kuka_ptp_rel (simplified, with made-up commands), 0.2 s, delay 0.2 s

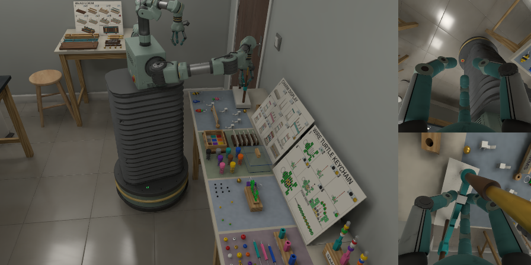R joints 100 25 -94 71 -134 134 27, 570 -206 944, -12 -19 -97, -85 52 0, 12, tips 0 -23 148, 9 5 147, -7 5 147. L joints 149 64 -125 128 157 -113 -127, 328 318 1036, 0 0 -100, 76 -65 0, 32, tips 0 24 146, 21 -12 147, -21 -12 147. Torso joints 277. Base. Camera -359 -1689 1867, 32 73 -61, 93 -38 3

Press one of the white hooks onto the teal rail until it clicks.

R: PTP_REL {A1 -0.61, A2 -0.02, A3 0.17, A4 0.03, A5 -0.15, A6 -0.47, A7 0.39}
R: GRIP(0.0)
